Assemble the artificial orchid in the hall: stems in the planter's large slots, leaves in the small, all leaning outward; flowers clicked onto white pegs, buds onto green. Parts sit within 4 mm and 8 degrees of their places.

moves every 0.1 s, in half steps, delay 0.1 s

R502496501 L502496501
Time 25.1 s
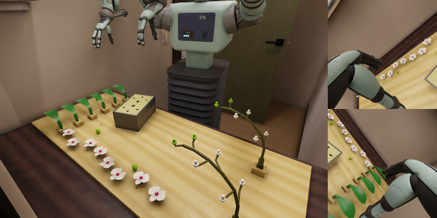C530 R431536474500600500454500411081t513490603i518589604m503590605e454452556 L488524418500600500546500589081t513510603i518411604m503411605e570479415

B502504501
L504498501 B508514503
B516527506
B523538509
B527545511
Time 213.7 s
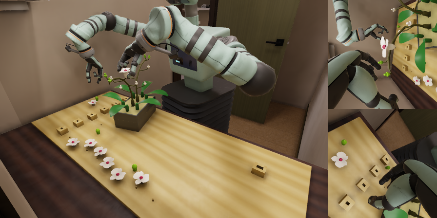C530 R417573451483592465559538571017t513519605i512561605m506536562e426514519 L469547386450582472557506418039t513496596i513425597m505463563e565545369

L518572426498518501500
L518578432498518499500
L519582434498518499500
L518582439496518499500
L518584441495520497500
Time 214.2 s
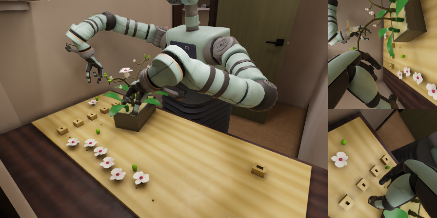C530 R418573451483592465559538571017t513519605i512561605m506536562e426514519 L474568365445581481542507409039t513496596i513425597m505463563e570558371

L519586443494520495500
L519586444494520495500
L517582451494520493500
L515574456496520493500
L511562466496516495500
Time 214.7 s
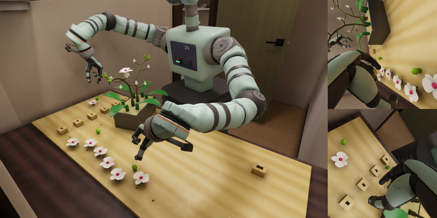C530 R418573451483592465559538571017t513519605i512561605m506536562e426514519 L479592349444582489523503403039t513496596i513425597m505463563e564566373

L509550474494512495500
L506534486494508495500
L503520497497504497500
L501508502
hold
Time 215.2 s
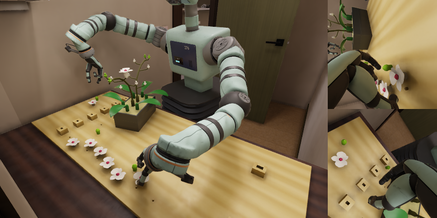C530 R417573451483592465559538571017t513519605i512561605m506536562e426514519 L481606343446584494512500401039t513496596i513425597m505463563e555567374

hold
hold
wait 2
L501494504
hold
hold
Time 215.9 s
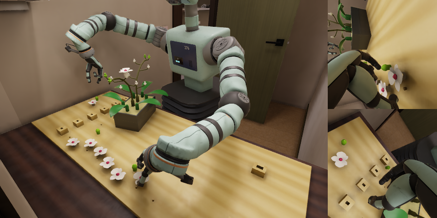C530 R418573451483592465559538571017t513519605i512561605m506536562e426514519 L481606343446584493512500401039t513496596i513425597m505463563e555567374

hold
L501504504500504500500
L501514504500506500500
L501522504
L501526504
L501522504
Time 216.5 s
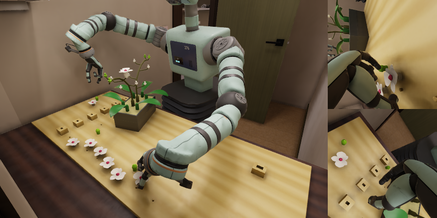C530 R417573451483592465559538571017t513519605i512561605m506536562e426514519 L481609343446584495510500400039t513496596i513425597m505463563e553568375

L501514504t500498497i500503497
L501506504t500495495i500506495
L501502504t500493495i500508495
L501502504t500493498i500502499
L501502504t500498500i500502499m500500499
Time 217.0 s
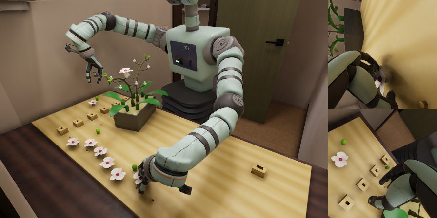C530 R418573451483592465559538571017t513519605i512561605m506536562e426514519 L481614343446584495510500400031t513491592i513431592m505463563e551570376

Lt500497499i500503499
Lt500496499i500503499
Lt501495499i501505500
Li501505500
Li501505500m500500501
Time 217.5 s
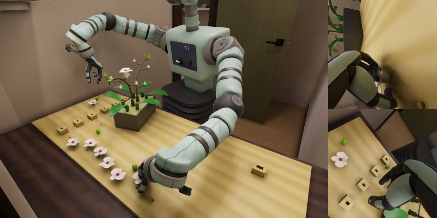C530 R418573451483592465559538571017t513519605i512561605m506536562e426514519 L480615343446584495510500400023t513485591i513435591m505463562e551570376

Li500505500
Lt499504500i500505500
Li500505500
Li501505500
Li501505500
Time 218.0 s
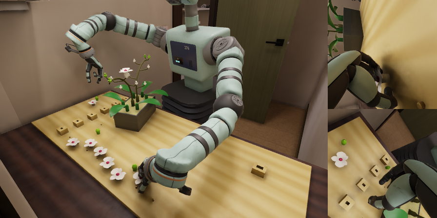C530 R418573451483592465559538571017t513519605i512561605m506536562e426514519 L480615343446584495510500400020t513486591i514443592m505464563e551570376

Li501505500
Li500505500
Li500505500
Li500505500
Li501505500
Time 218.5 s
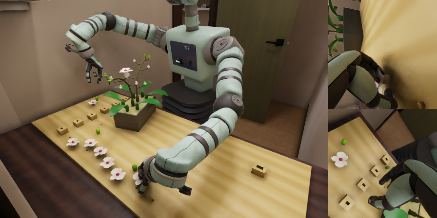C530 R417573451483592465559538571017t513519605i512561605m506536562e426514519 L480615343446584495510500400018t513487591i515449592m505464563e551570376

Li501505500
Li501505499
Lt500498500i500502499m500500499
Lt500495499i500503498m500500498
Lt501495500i500502500m501500500
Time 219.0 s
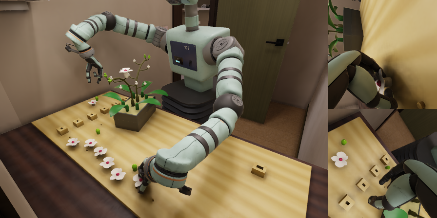C530 R418573451483592465559538571017t513519605i512561605m506536562e426514519 L480615343446584495510500400014t513487591i516456592m505464563e551570376

Lt501495500m500500501
Lt501495500
Lt500499500i500501499
Lt500498499i501504497m500500498
Lm500500497
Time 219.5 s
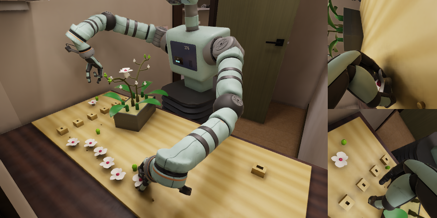C530 R418573451483592465559538571017t513519605i512561605m506536562e426514519 L480615343446584495510500400008t514480591i516456592m505464563e551570376

L501490504t500497499i501505498
L501482504t500497499m500500497
L503474503m500500497
L503470503
L501468504m500500497
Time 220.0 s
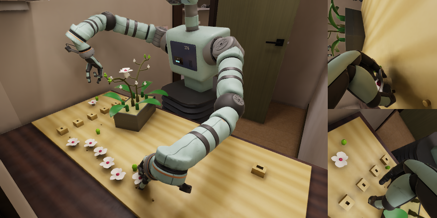C530 R417573451483592465559538571017t513519605i512561605m506536562e426514519 L481612343446584495510500400006t514479591i516457592m505464558e552569376

L501468504
L501478504t500499499m500500498
Lt500500499i500503498m500499499
Lm500499501
Lm500500501
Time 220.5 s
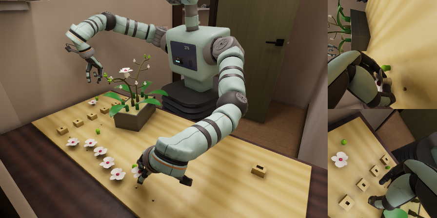C530 R418573451483592465559538571017t513519605i512561605m506536562e426514519 L481607343446584495510500400006t514479590i516458592m505463555e553567375

Lt500499500m500500502
hold
hold
L504498505
hold
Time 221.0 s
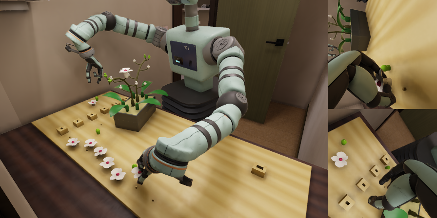C530 R418573451483592465559538571017t513519605i512561605m506536562e426514519 L481607343446584495510500400007t514480591i516458591m505463557e553567375

L501496504
hold
hold
L503482510498502501500
L504468520
L505454538497504503500
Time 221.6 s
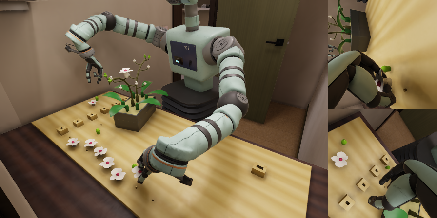C530 R417573451483592465559538571017t513519605i512561605m506536562e426514519 L481606344446584495509500400007t514480591i516458591m505463557e554567375

L504444559495506506500
L506440577495508506500
L505440590495510506500
L506442594495510506500i501503498e534488496
L504444594497512505500t500498499m500500499
